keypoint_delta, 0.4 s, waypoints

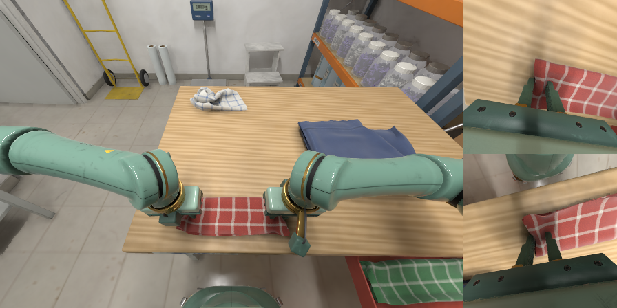R 120 434 147, -6 99 8, -100 -6 0, 23. L -113 434 148, 6 100 8, 100 -6 1, 24. Base. Head 0 52. Camera 1249, 0 79 61, 100 0 0

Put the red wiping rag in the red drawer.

R492501500488500501512501501 L508502499484502501514500501 B500500501 E499500
